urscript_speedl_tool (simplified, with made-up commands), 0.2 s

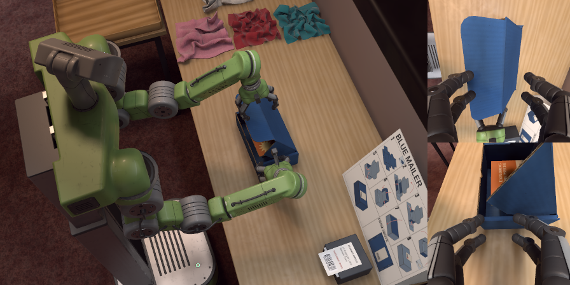R 61 1538 784, -20 74 64, 95 0 30, 43, tips 18 -30 146, 18 30 146, -18 30 146, -18 -30 147. L 27 1381 925, 14 99 5, 94 -15 29, 78, tips 18 47 147, 18 -47 147, -18 -47 147, -18 47 147. Base. Camera 2398, -8 86 50, 100 9 0

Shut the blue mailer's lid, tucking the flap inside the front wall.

right: speedl(in_tool([-0.030, 0.003, 0.051, 0.01, -0.02, -0.01]), a=5)
right: rq_move(168)
right: set_thumb([0.000, 0.000, 0.000])
right: set_index([0.000, 0.000, 0.000])
right: set_middle([0.000, 0.000, 0.000])
right: set_ring([0.000, 0.000, 0.000])
left: speedl(in_tool([-0.009, -0.003, 0.079, 0.53, 0.03, 0.00]), a=5)
left: rq_move(97)
left: set_thumb([0.000, 0.000, 0.000])
left: set_index([0.000, 0.000, 0.000])
left: set_middle([0.000, 0.000, 0.000])
left: set_ring([0.000, 0.000, 0.000])
set_base([0.000, 0.000, 0.00])
